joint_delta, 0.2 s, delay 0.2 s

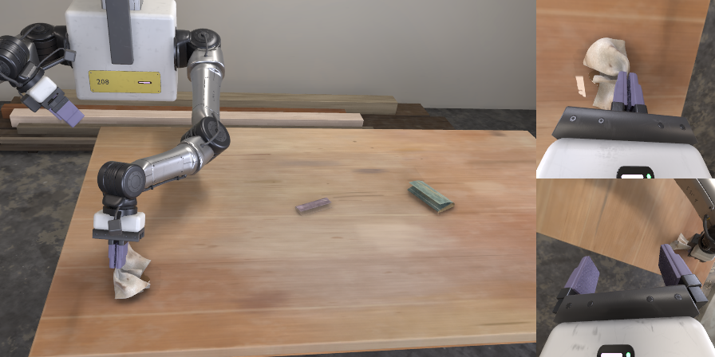R joints 77 36 -51 111 106 -89 132, 458 -83 1008, -7 60 -80, 84 47 27, 94. L joints 69 4 -51 54 -143 80 29, 746 46 814, 46 -7 -88, -15 -99 0, 3. Torso joints 159. Camera 1562 211 1584, -82 14 -56, 12 99 8

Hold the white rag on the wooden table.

R500500500500500500501500 L521568542562512571503497
